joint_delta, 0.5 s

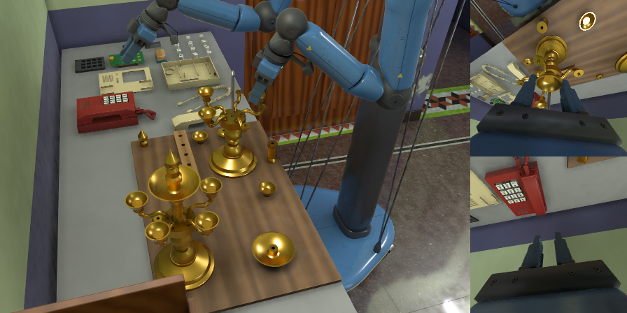R joints 0 17 97 0 -73 0, 675 -215 268, 66 0 -75, 0 100 0, 26. L joints -20 -13 142 6 -110 -15, 351 93 275, 27 -20 -94, 61 79 1, 49. Torso joints 793. Base. Camera 689 1064 955, -20 -72 -66, -96 27 0

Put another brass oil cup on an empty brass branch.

R500500501500500500500 L330599399449512624490 B500500500
